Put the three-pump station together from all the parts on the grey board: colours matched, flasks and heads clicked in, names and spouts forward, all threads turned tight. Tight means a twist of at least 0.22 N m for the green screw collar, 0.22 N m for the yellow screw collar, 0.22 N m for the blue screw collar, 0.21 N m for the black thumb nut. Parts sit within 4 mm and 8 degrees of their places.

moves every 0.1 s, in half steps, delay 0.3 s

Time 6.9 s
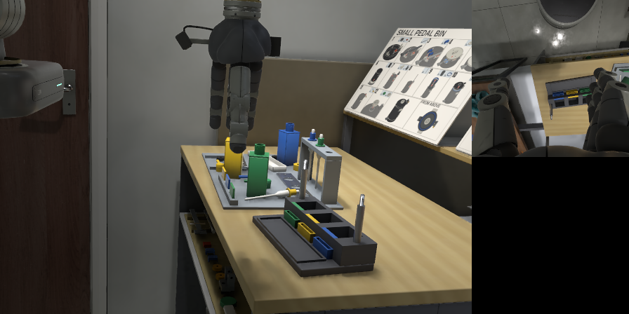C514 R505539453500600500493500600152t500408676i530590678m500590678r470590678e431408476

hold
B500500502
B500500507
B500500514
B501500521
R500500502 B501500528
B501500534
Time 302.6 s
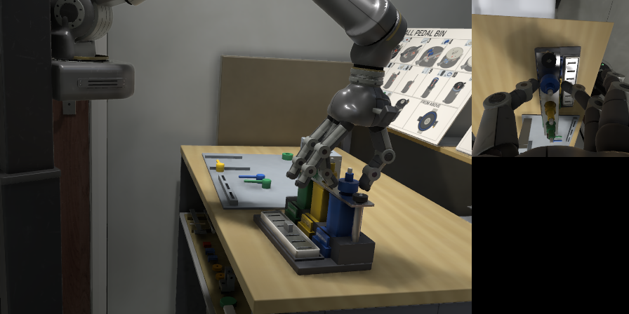C514 R559564474494600499402494480043t500465676i530609669m500532678r470607670e497449532

R499422551502480500500r500507494
R498438586502466500500i500503498
R500468611502454500500e463446547
R498492621502450500500e467456546
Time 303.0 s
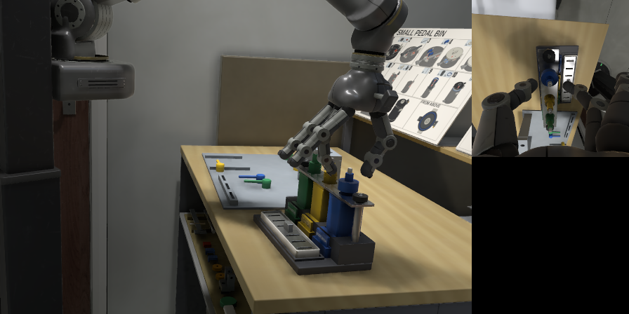C514 R560553478495600499403495474049t500463676i530622659m500535678r470622660e492441537

R498504621502450500500e473468545
R498512623500450500500e477474544
R500512623500450500500e478480542
R498512623502452500500
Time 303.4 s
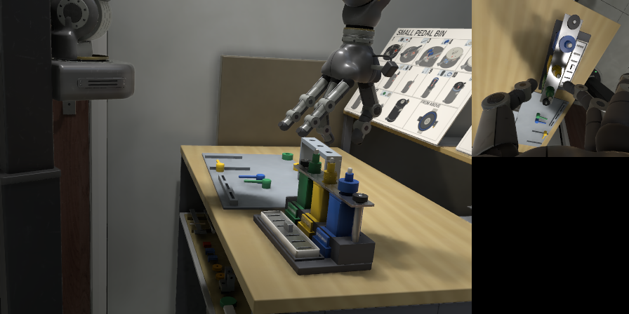C514 R559547502497600499418497443049t500463676i530625657m500535678r470624657e485431547

R498514621502452500500
R498514621502450500500
R498514623500450500500
R498514621500450498500
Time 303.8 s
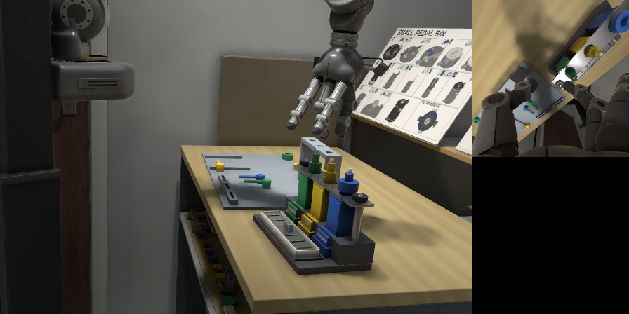C514 R559550529498600498445497417049t500463676i530624657m500535678r470624657e480427556

R498514621500452498500
R500512621500452500500
R500512623500450500500
R498514623500450500500
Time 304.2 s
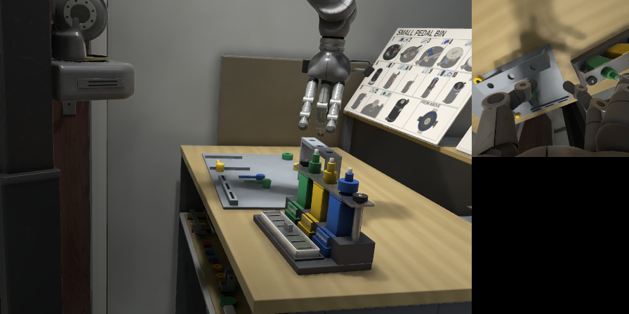C514 R558553555500600497480497402049t500463676i530624657m500535678r470624657e478427565

R498514621500450498500
R498514621500450498500
R498516621500452500500
R499520619500452500500e512530536
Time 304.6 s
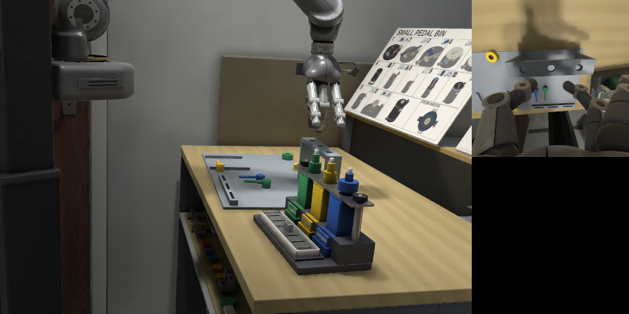C514 R558556582501600496519496402049t500463676i530624657m500535678r470624657e478430574

R499532617500452498500e516536537
R498552605500458498500
R499572590500464500500
R500584564500474500500
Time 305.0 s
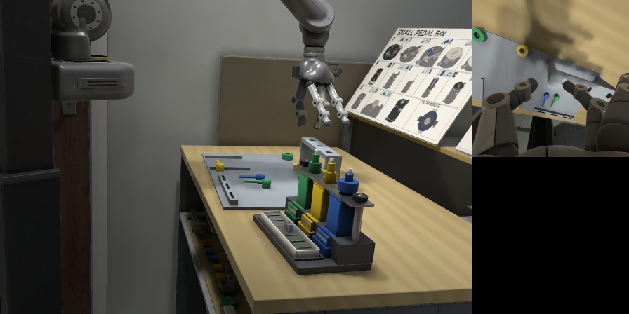C514 R558560609503600496554495416049t500463676i530624657m500535678r470624657e480436583

R499582535500486498500
R499564515502494498500
R501544504
R502524498
